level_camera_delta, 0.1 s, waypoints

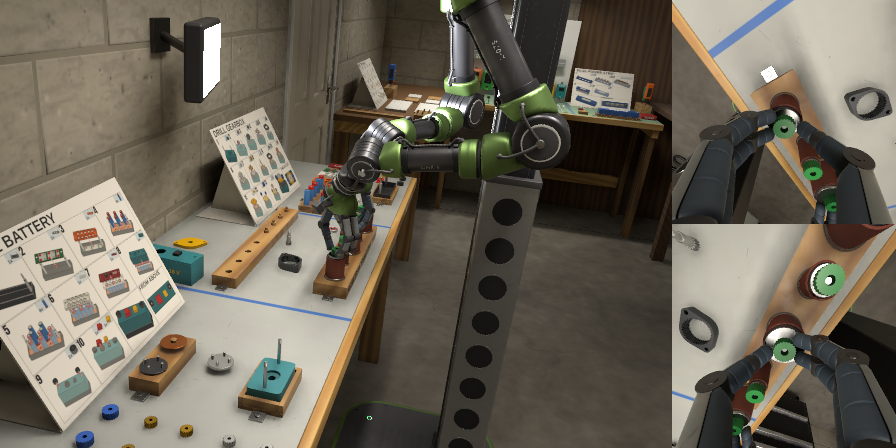R 83 542 1405, 1 100 0, 93 -1 37, 22, tips 0 -21 146, 12 18 147, -12 18 147. L 46 542 1249, 1 100 -1, -67 1 74, 23, tips 0 23 145, 12 -17 147, -12 -17 147. Base. Camera 648, 3 36 93, 100 -8 0

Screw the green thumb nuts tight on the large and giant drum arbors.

R499501500499517501494t500505499i500499500m500497498 L499501500501517501495t500494499i500502499m500502499 B499499500
